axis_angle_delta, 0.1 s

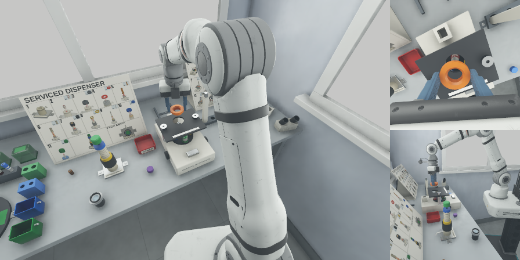R 592 150 1053, 0 -1 -100, 1 -100 1, 56. Base. Camera 4 141 1525, 69 -8 -72, -11 -99 0

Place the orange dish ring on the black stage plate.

position: 0.0 0.0 -0.6; gripper: 4.7
base: 0.0 0.0 0.0
